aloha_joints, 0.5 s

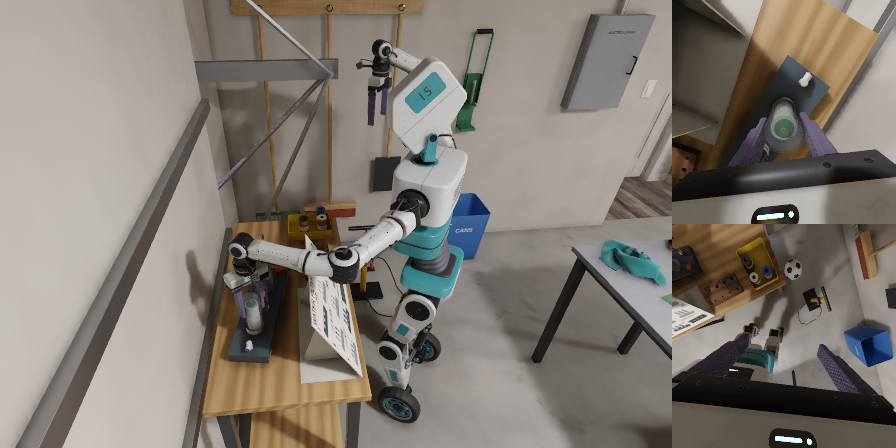R joints 161 30 -115 80 -33 115 -131, 329 -189 541, 0 0 -100, 0 -100 0, 128. L joints 77 78 -74 69 -94 93 147, 423 611 139, 0 0 -100, 40 92 0, 59. Torso joints 392. Base. Camera -220 1298 1105, 36 -74 -57, -89 -45 1
[1.351, 1.364, -1.285, 1.204, -1.640, 1.621, 2.560, 0.46, 2.814, 0.526, -2.015, 1.399, -0.579, 2.011, -2.283, 1.00, 0.392, 0.000, 0.000, 0.000]

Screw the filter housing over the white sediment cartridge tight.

[1.344, 1.365, -1.276, 1.207, -1.643, 1.622, 2.262, 0.37, 2.814, 0.526, -2.015, 1.399, -0.579, 2.011, -2.283, 1.00, 0.392, 0.000, 0.000, 0.000]
